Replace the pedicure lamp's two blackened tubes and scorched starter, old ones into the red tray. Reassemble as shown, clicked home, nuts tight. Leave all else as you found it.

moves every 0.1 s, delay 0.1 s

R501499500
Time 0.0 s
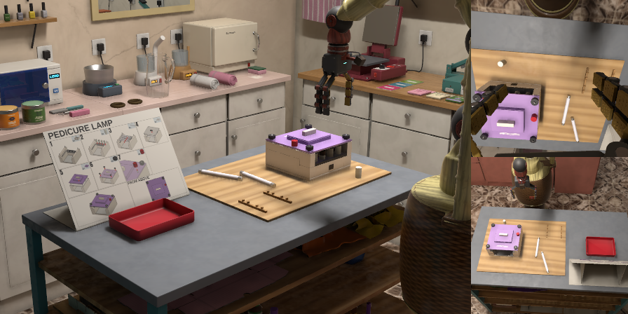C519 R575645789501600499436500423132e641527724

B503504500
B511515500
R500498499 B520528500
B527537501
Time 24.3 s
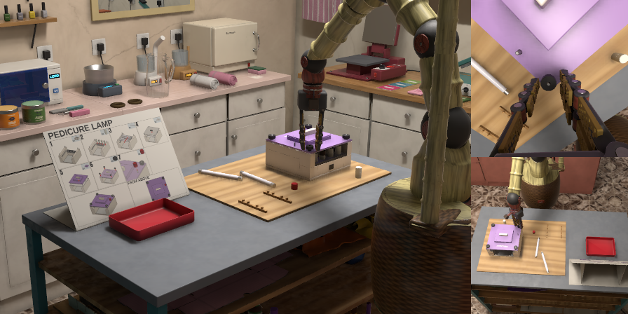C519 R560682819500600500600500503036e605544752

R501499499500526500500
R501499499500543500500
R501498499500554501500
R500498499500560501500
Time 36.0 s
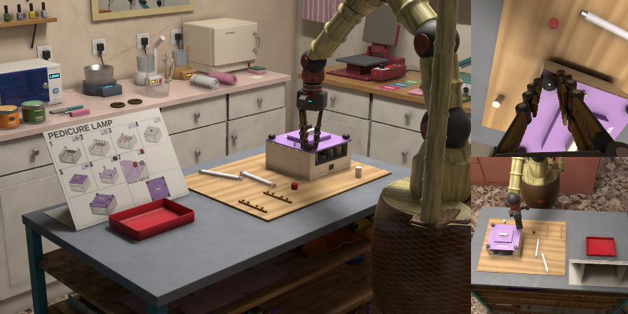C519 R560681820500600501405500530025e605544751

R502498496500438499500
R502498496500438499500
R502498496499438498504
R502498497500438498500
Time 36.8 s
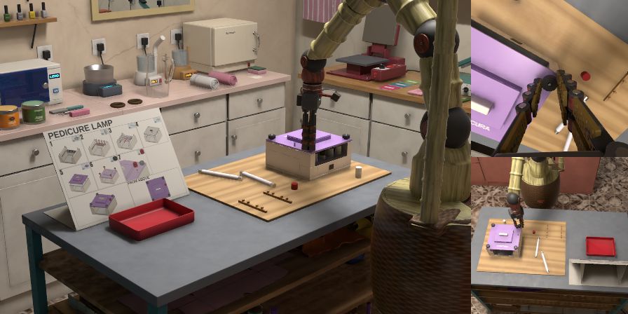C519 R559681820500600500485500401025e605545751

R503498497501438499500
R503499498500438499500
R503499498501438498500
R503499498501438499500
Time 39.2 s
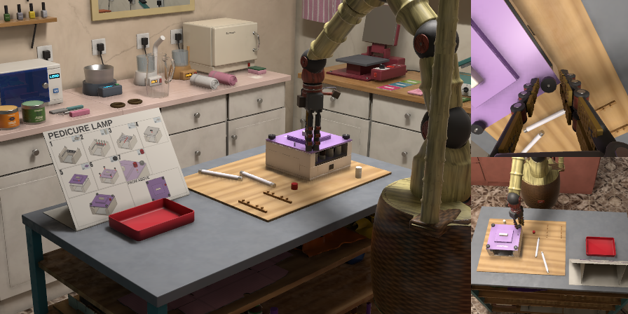C519 R560681820500600500509500400035e605544752

R501499499499561501500
R501498499499561501500
R501499499500562500500
R501498499500562500500
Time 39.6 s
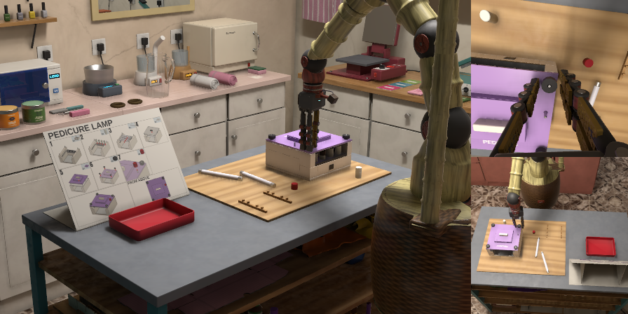C519 R560681820500600500431500428035e605544752

R500498499500562501500
R500498499500561501500
R501499499499561501500
R501499499499561501500
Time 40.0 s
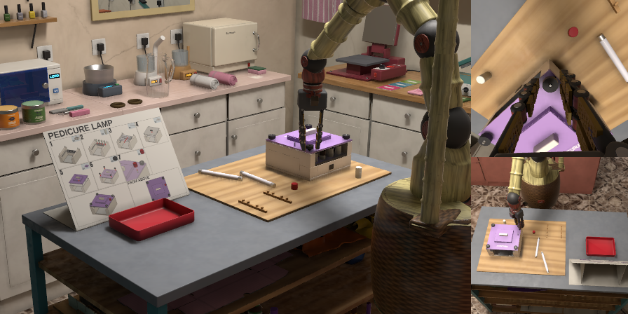C519 R560681819500600500401500517035e605544752

R501498499500562500500
R500498499500562500500
R500498499500562501500
R501498499500561501500
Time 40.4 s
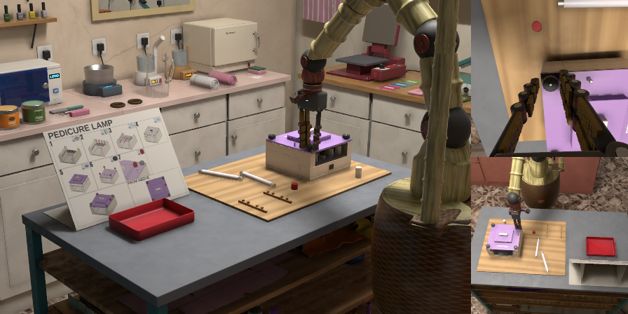C519 R560681820500600500441500580035e605544752

R501498499500561501500
R500498499500559500500
R500499499500550500500
R500499499500537500483
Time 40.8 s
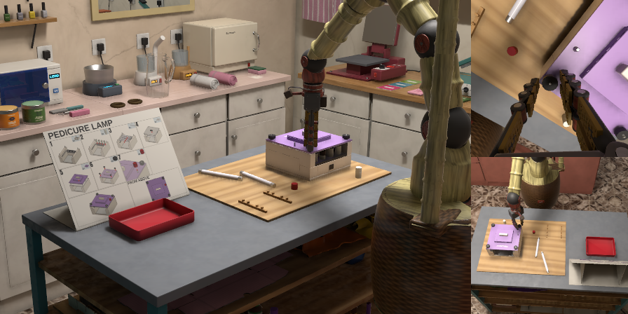C519 R560681820500600500527500596035e605544752

R501499498500520501500
hold
R501498499500501500500
hold
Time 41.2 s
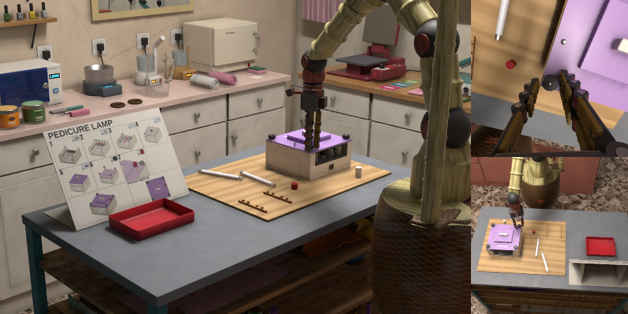C519 R560681819500600500544500590032e605544751

hold
Re497498504
hold
R500498499500498500500
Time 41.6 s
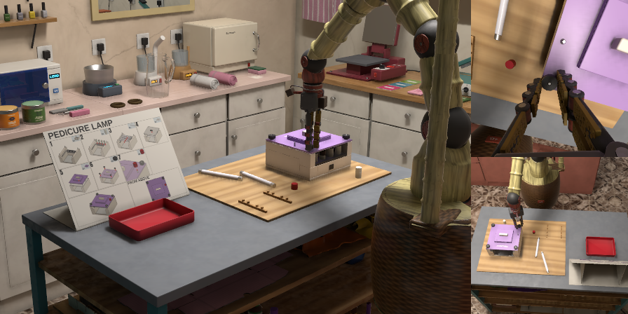C519 R560681819500600500544500590026e605544752

R500498499500488500500
R500498499500475500500
R500498499500458500500
R500498498500446500500
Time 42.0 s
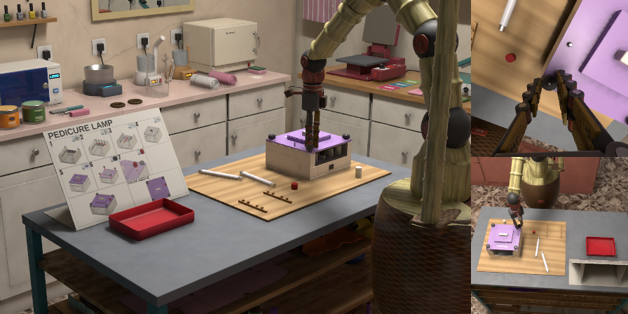C519 R560681820500600500522500597026e604544752

R500498498501439500500
R500498498500438500500
R500498497500438500500
R500498497500438500500
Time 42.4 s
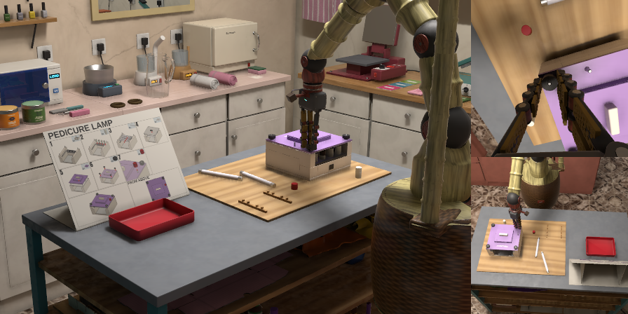C519 R560681820500600500434500575026e605544752

R500498496500437499500
R501498496500437499500
R501498496500438499500
R502498496499438499500
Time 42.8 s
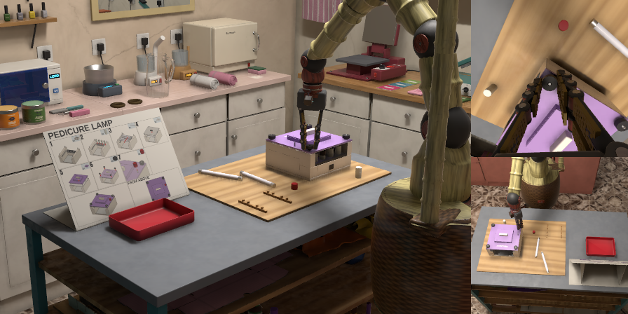C519 R560681820500600501400500498025e605544752

R502498496499438499500
R502498496500438499500
R502498496500437499500
R503498496500437498500
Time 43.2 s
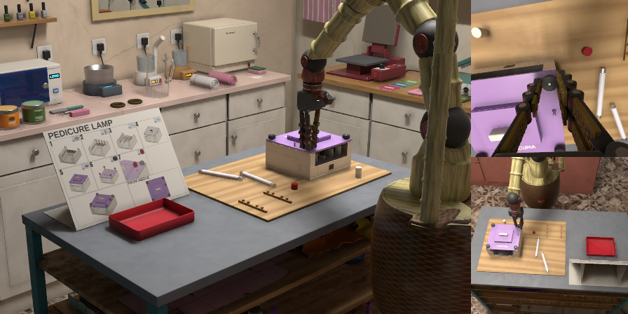C519 R559681820499600501428500430025e605544752

R503498496500438498504
R503498497500438498500
R503498497500438498500
R503498497501437498500
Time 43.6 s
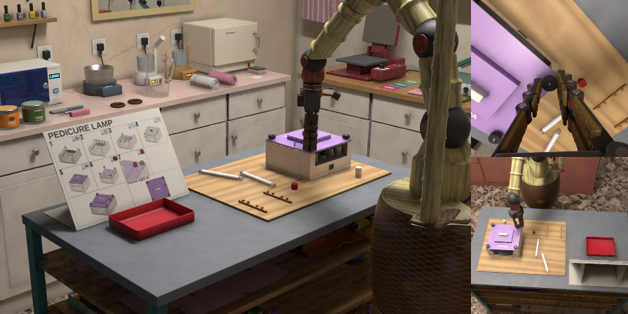C519 R559681820499600500517500402025e605544752

R503498497501437499500
R503498498501438499500
R503498498500438499500
R503498498501440499500
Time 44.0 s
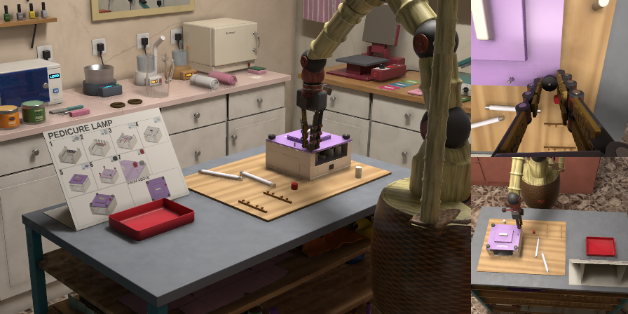C519 R559681820500600500580500441025e605544751

R503499499500450499500
R502499499500463499500
R502497499500479499500
R502496499
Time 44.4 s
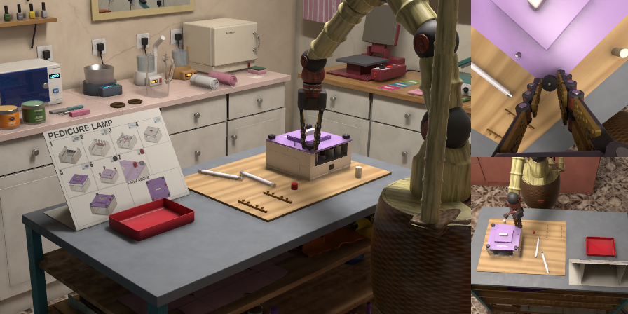C519 R560681819500600500600500502025e605544751

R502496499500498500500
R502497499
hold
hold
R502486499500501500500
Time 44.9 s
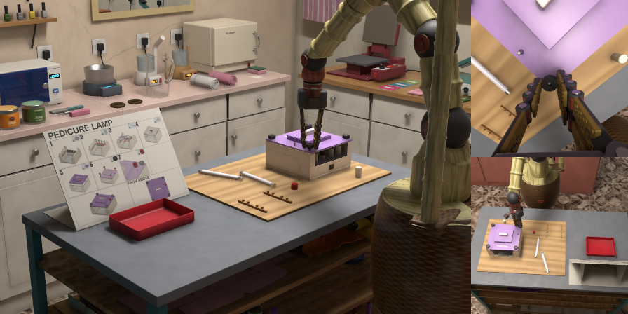C519 R560680819500600500600500504025e605544751

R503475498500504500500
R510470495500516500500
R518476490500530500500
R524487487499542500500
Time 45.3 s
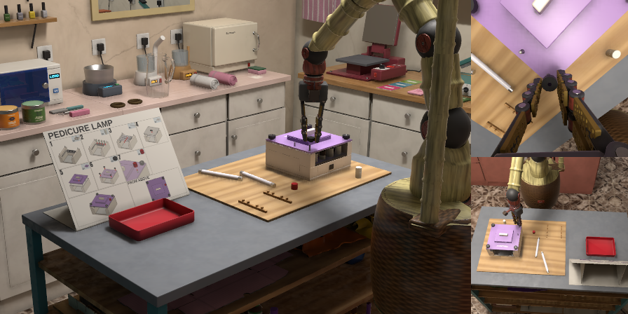C519 R561673819500600500600500494026e608540747

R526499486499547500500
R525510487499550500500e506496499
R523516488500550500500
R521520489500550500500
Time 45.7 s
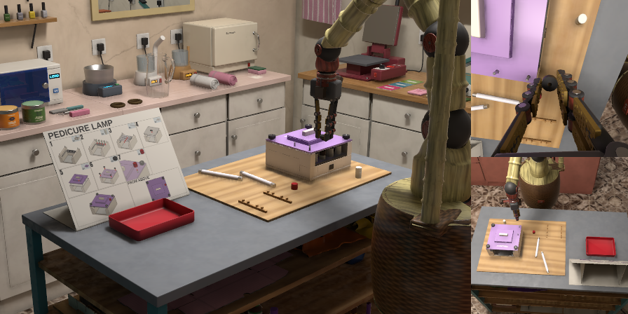C519 R572673813500600500571500430025e614536743

R519524490500550500500
R515525492500551500500
R512527493499551500500
R510529494500550500500
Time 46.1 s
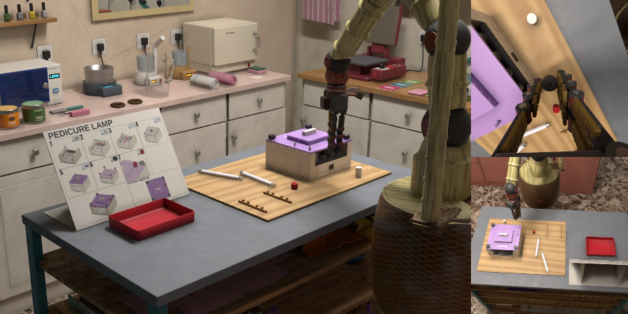C519 R579683810500600500508500400025e614539746

R508529495500550500500
R506529496500551501500
R505529497500550501500
R503530498501543500500
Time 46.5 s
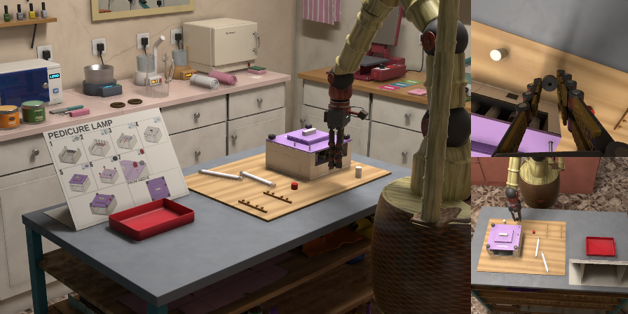C519 R582694808500600499448500414025e612543750

R502530498500535500500
R501524498500521500500
R501516499
R501507499
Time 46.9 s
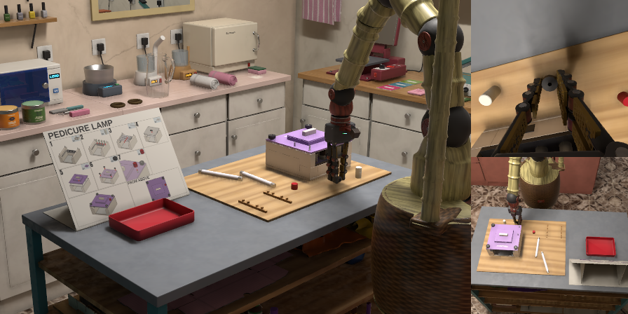C519 R582707808501600499413500450025e609550758

hold
hold
R500499498500500500510
hold
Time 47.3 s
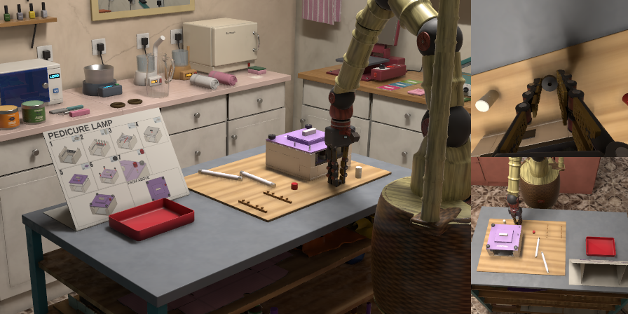C519 R583708808500600500413500450025e609550758

hold
hold
hold
hold
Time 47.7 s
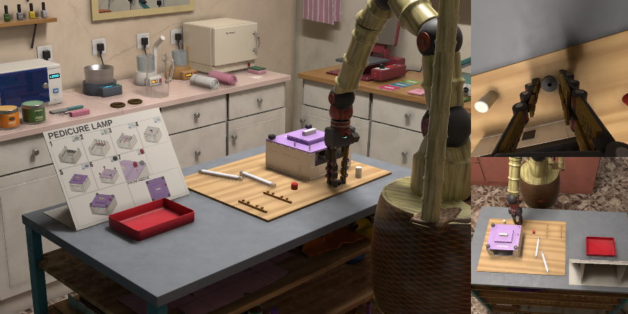C519 R582709808500600499413500450035e608550758

hold
hold
R501486499
R501473500
R500459500501503501500
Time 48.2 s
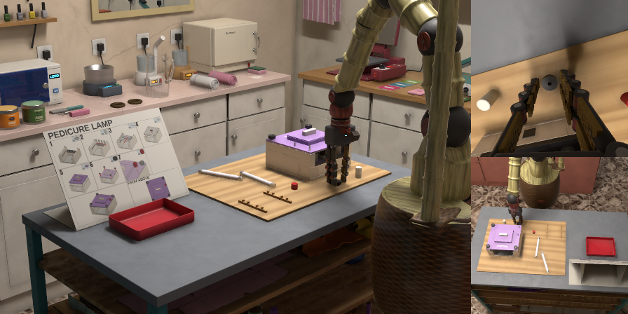C519 R583704808500600500413500450035e610548755

R500453500500508500500
R498446507500523500500
R497445514499537500500
R494449525499546500500
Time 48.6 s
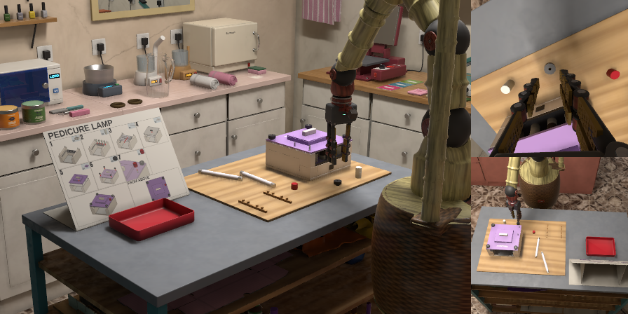C519 R582687810500600500405500470035e614541748

R493455534499549500500
R491464542500550500500
R490471547500551500500
R489479551500550501500
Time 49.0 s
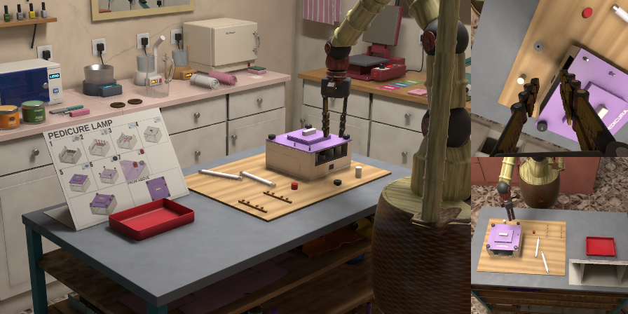C519 R579670824500600500407500536035e616537747

R488485553500550501500
R488491554500550500500
R489495554501550500500
R488500554501549500500
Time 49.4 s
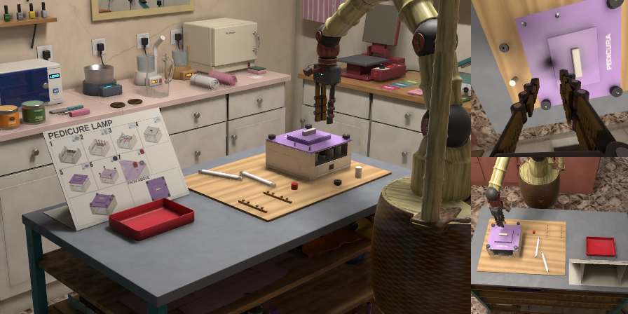C519 R573665849501600499461501592035e610547764

R488503553501549501500
R488507552501549501500
R488510552502549501500
R489514548502543500500
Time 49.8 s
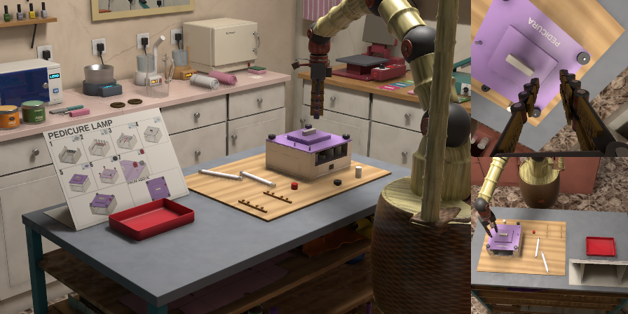C519 R569667869500600499520501598035e607557776

R490517541501536500500
R493518527501523500500
R496516514502511501500
R499508504502503501500
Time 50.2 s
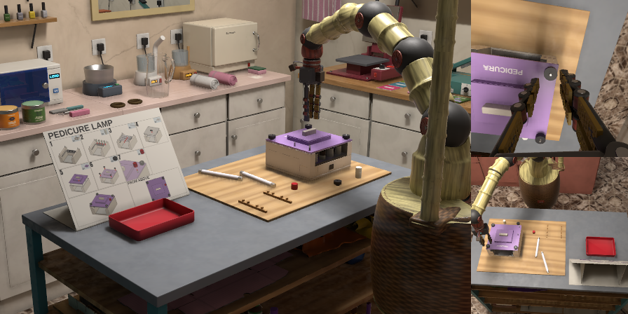C519 R565675884501600498560501580035e603574790

hold
hold
R500499499
hold
